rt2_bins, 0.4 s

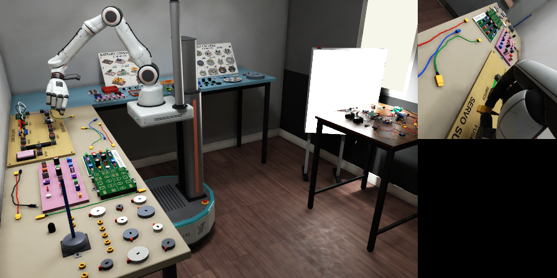R 564 -31 937, 26 7 -96, -3 100 6, 1, tips 25 50 154, 26 81 155, 9 64 89, -15 61 80, -31 59 72. Base. Camera 618 1889 1516, -41 -83 -39, -89 45 -2

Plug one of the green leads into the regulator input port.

0 149 98 136 130 69 125 255 128 128 128 128 128 128 128 128 128 128 128 128 128 128 128 128 128 128
